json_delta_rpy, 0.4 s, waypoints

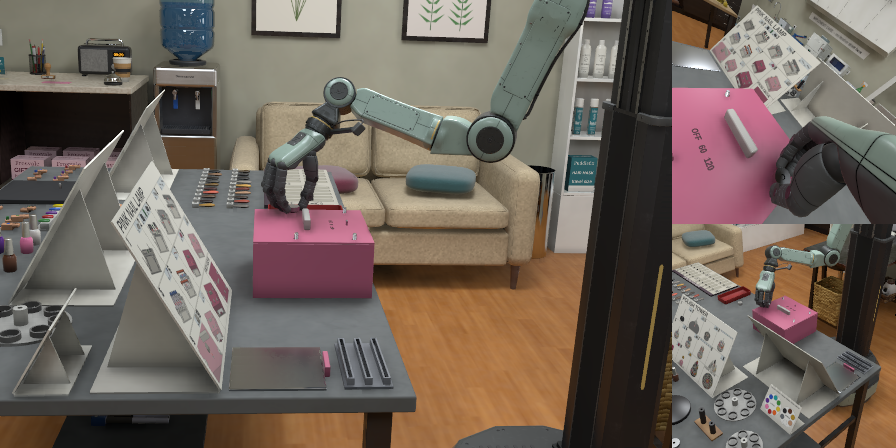R 623 -93 136, 0 0 -100, 90 43 0, 22, tips 20 35 148, 27 76 149, 5 76 149, -17 74 145. Base. Camera 698 1608 577, -10 -96 -27, -100 9 4

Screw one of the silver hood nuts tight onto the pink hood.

{"arm": {"position": {"x": 1.1, "y": -0.3, "z": -3.2}, "rotation": {"roll": -0.3, "pitch": -0.3, "yaw": -17.8}, "grip": 0.03, "thumb": {"thumb_x": 3.4, "thumb_y": 28.6, "thumb_z": -9.3}, "index": {"index_x": -0.2, "index_y": -16.6, "index_z": -5.1}, "middle": {"middle_x": 0.7, "middle_y": -9.7, "middle_z": -3.2}, "ring": {"ring_x": 0.0, "ring_y": -2.8, "ring_z": 0.0}}, "base": {"forward": -0.1, "left": 0.0, "turn_left": 0.0}}
